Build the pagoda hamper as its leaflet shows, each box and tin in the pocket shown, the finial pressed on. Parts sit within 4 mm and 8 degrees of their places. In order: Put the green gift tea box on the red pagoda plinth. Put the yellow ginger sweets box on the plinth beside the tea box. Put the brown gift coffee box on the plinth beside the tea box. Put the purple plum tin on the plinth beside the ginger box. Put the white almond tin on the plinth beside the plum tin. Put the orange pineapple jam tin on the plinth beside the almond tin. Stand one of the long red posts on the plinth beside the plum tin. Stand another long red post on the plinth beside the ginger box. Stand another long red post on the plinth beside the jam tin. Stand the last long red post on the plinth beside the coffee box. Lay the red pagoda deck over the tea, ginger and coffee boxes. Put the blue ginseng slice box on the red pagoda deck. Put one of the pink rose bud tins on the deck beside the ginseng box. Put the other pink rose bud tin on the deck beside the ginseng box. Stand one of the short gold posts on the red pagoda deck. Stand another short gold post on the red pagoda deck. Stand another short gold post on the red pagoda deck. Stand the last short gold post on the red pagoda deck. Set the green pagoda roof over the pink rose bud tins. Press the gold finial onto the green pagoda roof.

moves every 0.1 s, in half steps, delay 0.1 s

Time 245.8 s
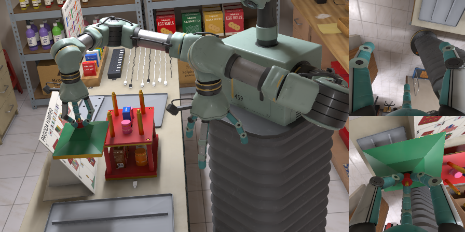C529 R405695604499600499567501574017t500484645i514508646m485509646e433644666 L507667507500600500435500576142t500582647i571459647m429459647e567626476

R563482641
R563482641
R563482641502500500500
R561482641
R560482639
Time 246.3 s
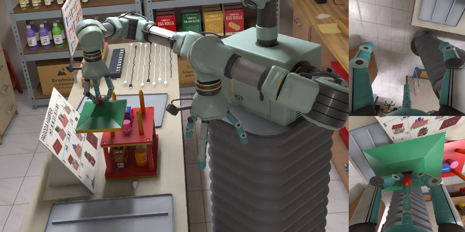C529 R419692636499600499567502574017t500484645i514508646m485509646e446651696 L507667506500600500435500576142t500582647i571459647m429459647e567626476

R556484632502502498500
R554484622
R547486608
R542490596
R533500575
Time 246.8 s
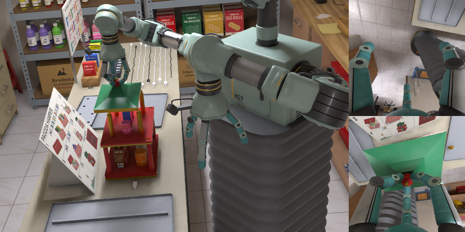C529 R430690664500600498567501574017t500484645i514508646m485509646e464665714 L507667507500600500435500576142t500582647i571459647m429459647e567626476

R522512547e545500530
R511520522e525500515
R504518506e508498504
R502510500502500500500e502498502
hold
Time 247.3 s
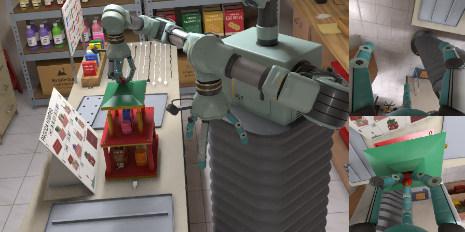C529 R434693672500600500567500574017t500484645i514508646m485509646e474665720 L507667506500600500435500576142t500582647i571459647m429459647e567626476

hold
hold
R506496500
R504500498500498500500
R502506496500496500500
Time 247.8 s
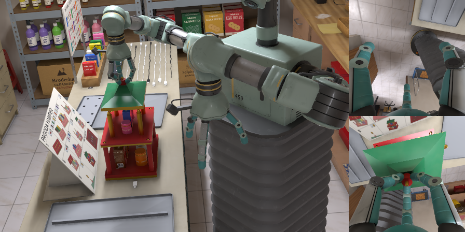C529 R434694672500600500567500574017t500484645i514508646m485509646e474665721 L507667506500600500435500576142t500582647i571459647m429459647e567626476

R502510496
R502510498e502498502
R504512500e504496502
R504514500i476487484m526485482e504498502
R504518500e506504506
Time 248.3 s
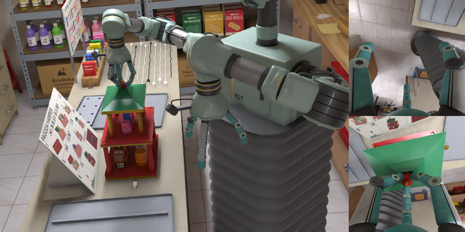C529 R433697672500600500566500575017t500484645i514508646m485509646e475666721 L507667506500600500435500576142t500582647i571459647m429459647e567626476

R504516500e502500500
Re502500502
hold
R504498500
hold
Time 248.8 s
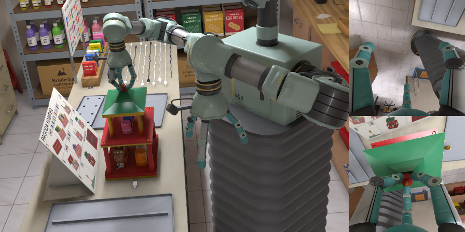C529 R433700672500600500566500575017t500484645i514508646m485509646e476666722 L507667506500600500435500576142t500582647i571459647m429459647e567626476

hold
R504498500t500514493i481490489m520489488
Rt500505498i493496497m507496497
Rt500499500i501500500m499500500
Rt500498500i502501500m498501500
Rt500497500i502502500m498501500
Rt500496500i503502500m497502500
Rt500493500i506504500m494503500
Rm495503500
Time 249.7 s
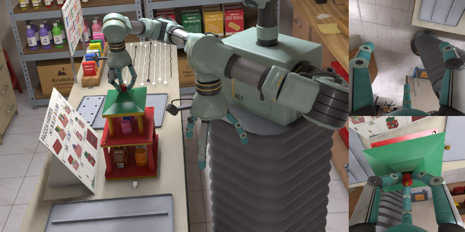C529 R433700672500600500566500575025t500480646i517510646m482510646e477666722 L507667506500600500435500576142t500582647i571459647m429459647e567626476

hold
Rt500498500
R502494500
R502474500e494478500
R504454502e494466500
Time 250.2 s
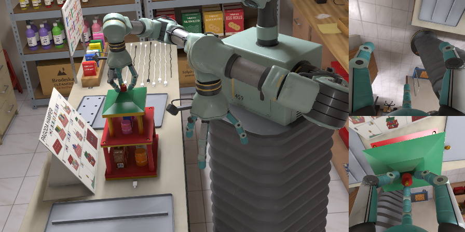C529 R433700672500600500566500575037t500473646i523514646m477513646e477666722 L507667506500600500435500576142t500582647i571459647m429459647e567626476

R505442512e500460500 Le498500500
R505444526500502500500e512464505
R506474554500504500500e537470516
R508508578500508500500e561480527
R509542604500512500500e582498534
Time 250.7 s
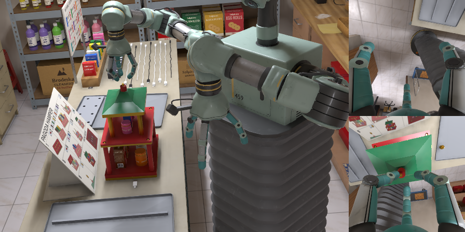C529 R434691678500600500567500574037t500473646i523514646m477513646e479658723 L507667506500600500435500576142t500582647i571459647m429459647e567626476

R510560620500514502500
R510568630500518502500
R510572632500520502500
R510570632502520500500e561526513
R510572630502520500500e546532508
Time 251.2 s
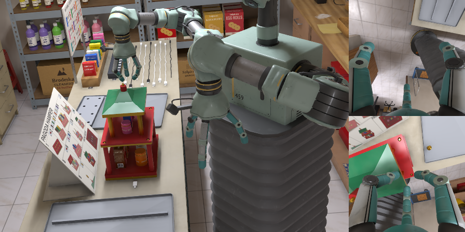C529 R435706706500600499576501565037t500473646i523514646m477513646e498660730 L507667507500600500435500576142t500582647i571459647m429459647e567626476

R510580624502520500500
R507588616500520502500
R509606602500518502500
R508618584502516502500e506562496
R505630560502514500500e498574490
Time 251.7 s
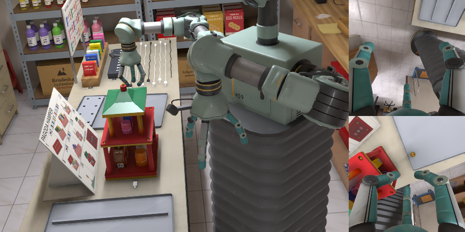C529 R437727732500600499585500552037t500473646i523514646m477513646e507668731 L507667506500600500435500576142t500582647i571459647m429459647e567626476

R504638538502510500500e491586484
R503634518
R502624506
R502598500
R504568498e491542486
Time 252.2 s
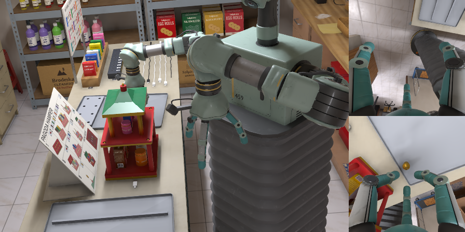C529 R437757739501600500588499548037t500473646i523514646m477513646e505685728 L507667506500600500435500576142t500582647i571459647m429459647e567626476

R504534500e498528490
R504512500
hold
R502496500500500502500
hold
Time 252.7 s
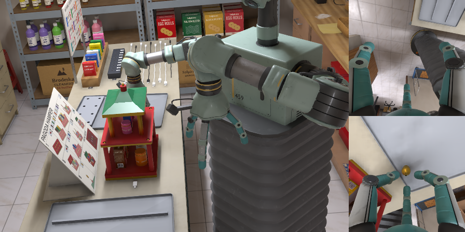C529 R437764739500600500588500548037t500473646i523514646m477513646e505690726 L507667506500600500435500576142t500582647i571459647m429459647e567626476

R502498500
R502512498
R502528496
R502540496
R502540498
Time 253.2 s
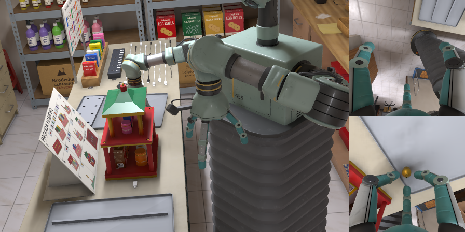C529 R437768739500600500588500548037t500473646i523514646m477513646e504692726 L507667506500600500435500576142t500582647i571459647m429459647e567626476

R502534500
R502524500
R502512500
R504504500
hold
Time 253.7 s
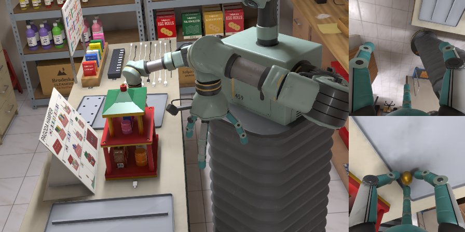C529 R437774738500600500588500548037t500473646i523514646m477513646e503696724 L507667506500600500435500576142t500582647i571459647m429459647e567626476

hold
R502496500
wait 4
R500496500
hold
hold
hold
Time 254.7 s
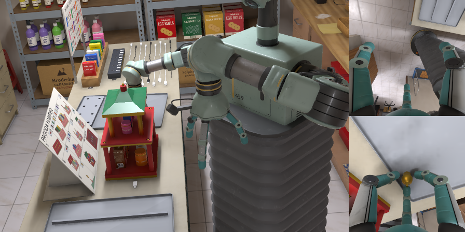C529 R436774739500600500588500548037t500473646i523514646m477513646e503696724 L507667506500600500435500576142t500582647i571459647m429459647e567626476

Rt500503500i497498500m503498500
Rm504498500
Rt500503500i496498500
Rt500503501i496498500m504498500
Rt500503501i496498500m504498500
Rt500504500i496497500m504498500
R504498500t500505500i496497500m504498500
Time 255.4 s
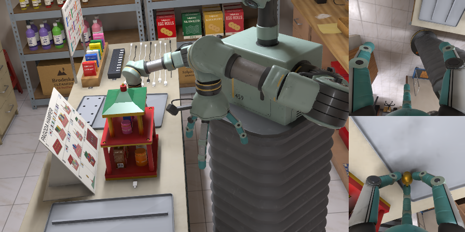C529 R436774739500600500588500548026t500478647i518511646m482511646e503696724 L507667506500600500435500576142t500582647i571459647m429459647e567626476

Rt500505500i501500500m499500500
Rt500501499i498499499m502499499
Rt500510495i486492493m514492493
Rt500519489i474485483m526485483
Rt500525485i468482476m531482476
R502494500m531483477
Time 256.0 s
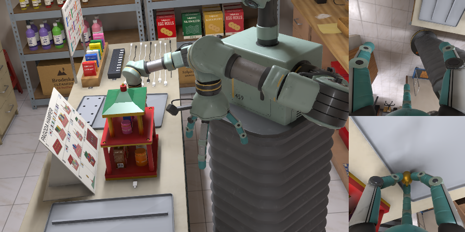C529 R437774739500600500588500548019t500482646i515509646m485509646e503696724 L507667506500600500435500576142t500582647i571459647m429459647e567626476

R502478498i470483477e502496502
R502456498t500523487m530483478
R502426500
R504400500e511446522
R504372500e511434524
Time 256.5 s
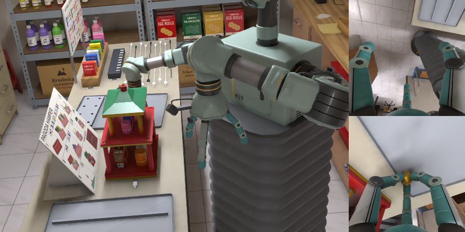C529 R436768739500600500588500548018t500483645i515508646m485509646e504693725 L507667506500600500435500576142t500582647i571459647m429459647e567626476

R504356496e509422524
R501348488e505414522
R501348474e499418516
R500352454e497422512
R501360436e490432506
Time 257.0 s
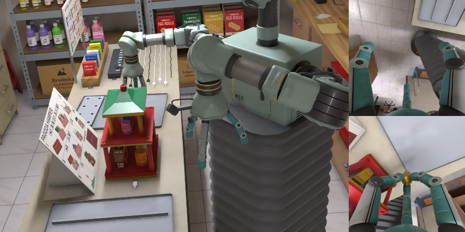C529 R437737737499600500588501548018t500483645i515508646m485509646e507676730 L507667506500600500435500576142t500582647i571459647m429459647e567627476

R500374412
R499386394i469484477
R498400380
R498410374e450472492
R496412370
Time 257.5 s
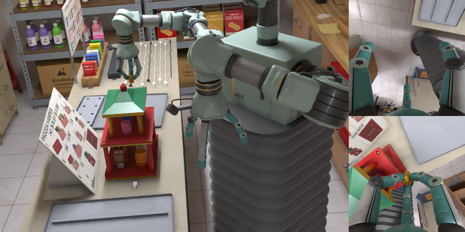C529 R436709717499600501588500548018t500483645i515508646m485509646e504662731 L507667506500600500435500576142t500582647i571459647m429459647e567626476

R496414370
R498414372e421458476
R498416374e414450468
R501424384e418454466
R499438400e424460463
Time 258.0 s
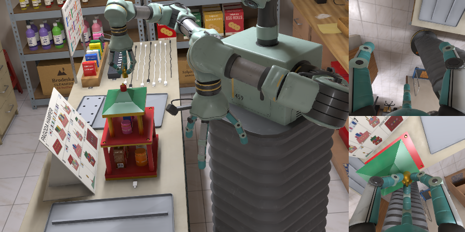C529 R434690688499600501588500548018t500483645i515508646m485509646e488654727 L507667506500600500435500576142t500582647i571459647m429459647e567626476

R501464430
R502490454
R503506478
R504510492
R504510500
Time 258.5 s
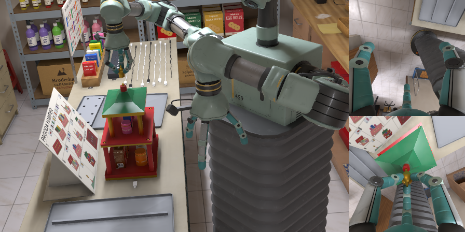C529 R434683672500600500588500548018t500483645i515508646m485509646e477650721 L507667506500600500435500576142t500582647i571459647m429459647e567626476

R504508500
hold
hold
hold
hold
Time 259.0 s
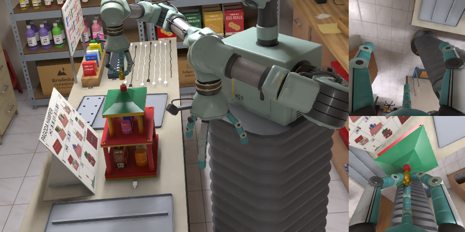C529 R434685672500600500588500548018t500483645i515508646m485509646e477651722 L507667506500600500435500576142t500582647i571459647m429459647e567626476

hold
R504498502
hold
R504502500
R502508498
R502514500
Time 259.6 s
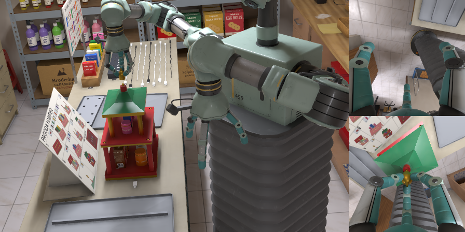C529 R434686672500600500588500548018t500483645i515508646m485509646e478651722 L507667506500600500435500576142t500582647i571459647m429459647e567626476

R502518500
R504516500
R504514500
R504510500
R504510500
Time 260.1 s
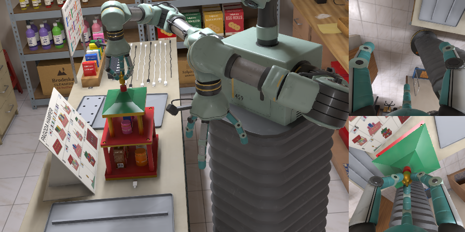C529 R433690672500600500588500548018t500483645i515508646m485509646e478652722 L507667506500600500435500576142t500582647i571459647m429459647e567626476

R504506500i469485477
hold
hold
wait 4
R506498500
hold
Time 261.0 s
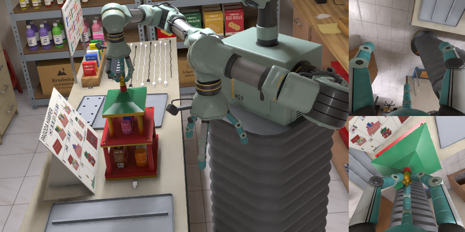C529 R433691672500600500588500548018t500483645i515509646m485509646e479652722 L507667506500600500435500576142t500582647i571459647m429459647e567626476

hold
R504496500
hold
Rt500522487m531484477
R504502500
R504508500
R504516500
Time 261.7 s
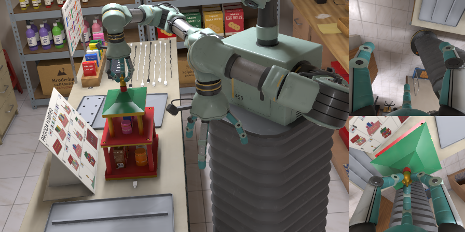C529 R434692672500600500588500548018t500483645i515509646m485509646e479652723 L507667506500600500435500576142t500582647i571459647m429459647e567626476

R504522500
R504526500
Rt500523487i470482478m530482478
R502518502
R500512502
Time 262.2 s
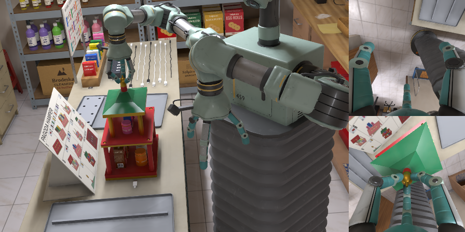C529 R434693672498600500588502547018t500483645i515508645m485509645e479653723 L508667506500600500435500576142t500582647i571459647m429459647e567626476

R500506502
R502498502500500498500
R504494502
R504492500
R504490500
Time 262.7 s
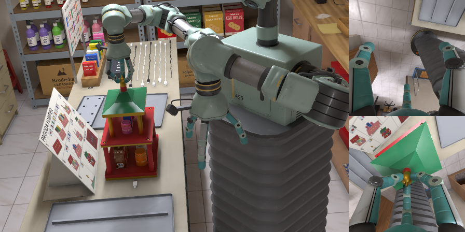C529 R434692672500600500588500547018t500483645i515508645m485508645e479652723 L506667506500600500435500576142t500582647i571459647m429459647e567626476

R504488500
R506488500
hold
hold
hold
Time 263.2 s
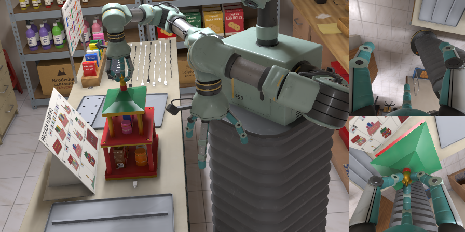C529 R434691672500600500588500547018t500483645i515508646m485508645e479652723 L507667506500600500435500576142t500582647i571459647m429459647e567626476

R502498500
R502500500
R504504500
R504504500
hold
hold
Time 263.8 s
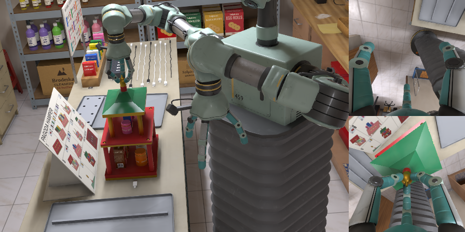C529 R434692672500600500588500547018t500483645i515508645m485508645e479652723 L507667506500600500435500576142t500582647i571459647m429459647e567626476

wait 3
Rt500518491i476487485m524487485
Rt500506497i491495496m509495496
Rt500499500i501500500m499500500
Rt500498500i502501500m498501500
Rt500497500i502502500m498502500
Rt500497500i503502500m497502500
Rt500487500i512507500m489507500
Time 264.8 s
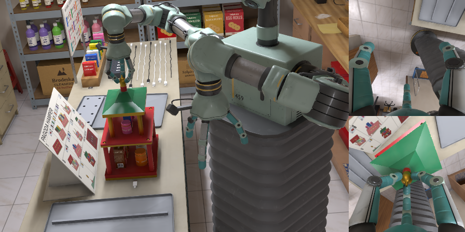C529 R434692672500600500588500547024t500480646i517509646m483510646e479652723 L507667506500600500435500576142t500582647i571459647m429459647e567626476

Rt500489500i511507500
Ri508505500
Rt500498501m497502501
R504492500t500499501
R504474500e490498494
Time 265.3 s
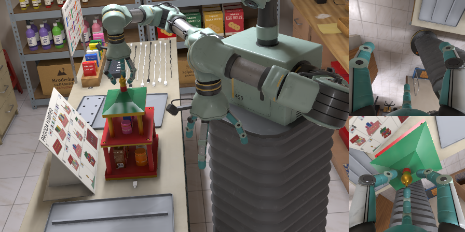C529 R434693672500600500588500547049t500468646i528516646m472516646e479652723 L507667506500600500435500576142t500582647i571459647m429459647e567626476

R504452500e484494491
R506434498e483480489
R514428495e490468490
R534446488e500466494
R561468477e514476503
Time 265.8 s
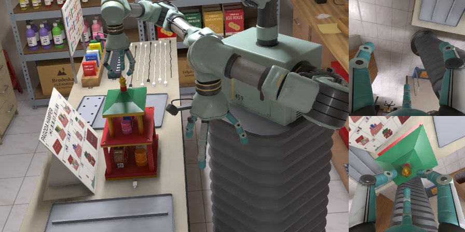C529 R434683672500600500588500547050t500467647i529516646m472517647e478649722 L507667506500600500435500576142t500582647i571459647m429459647e567626476

R595486466
R620494456e518500509
R630496454e504508502
R624498456e494508498
R599500465e486506493
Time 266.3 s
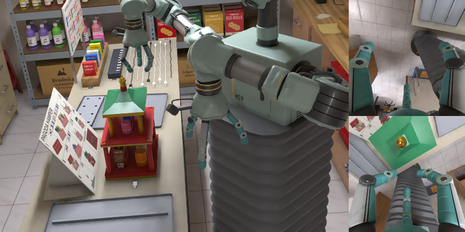C529 R454679664499600500588501547050t500467647i529516646m472517647e482647723 L507667506500600500435500576142t500582647i571459647m429459647e567626476

R569498475e480506491
R537496486e480508491
R518496493e484506493
hold
R504498500500500498500
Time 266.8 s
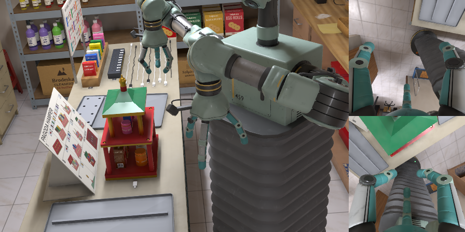C529 R468679659499600500588501547050t500467647i529516646m472516647e479648722 L507667506500600500435500576142t500582647i571459647m429459647e567626476

hold
hold
hold
hold
hold
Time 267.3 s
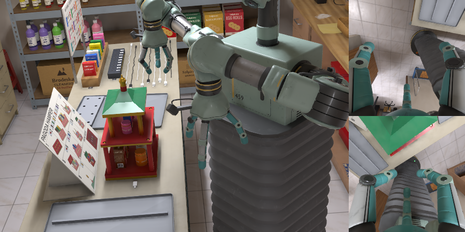C529 R469679659500600500588500547050t500467647i529516646m472516647e479648722 L507667506500600500435500576142t500582647i571459647m429459647e567626476

hold
hold
hold
hold
hold
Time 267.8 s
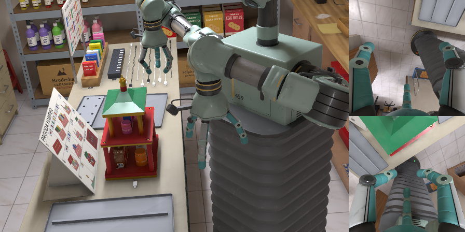C529 R469679659500600500588500547050t500467647i529516646m472517647e479648722 L507667506500600500435500576142t500582647i571459647m429459647e567626476

done
